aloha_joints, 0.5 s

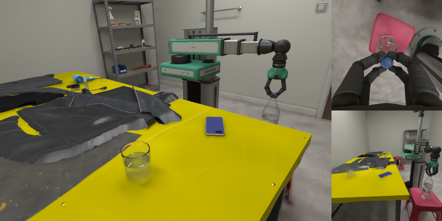R joints -94 73 74 0 -90 170, 1 625 773, 0 0 -100, 26 -97 0, 2, tips 19 -9 146, 18 9 144, -18 10 146, -18 -7 145. Torso joints 688. Camera 1103 941 1141, -62 -68 -39, -71 70 -6
[-1.649, 0.073, 0.074, -0.001, -1.570, 2.961, 0.02, 0.019, -0.009, 0.146, 0.018, 0.009, 0.144, -0.018, 0.010, 0.146, -0.018, -0.007, 0.145, 0.688]

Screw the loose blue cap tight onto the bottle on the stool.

[-1.649, 0.073, 0.074, 0.000, -1.569, 2.956, 0.14, 0.019, -0.020, 0.146, 0.018, 0.020, 0.145, -0.018, 0.020, 0.146, -0.018, -0.018, 0.145, 0.687]
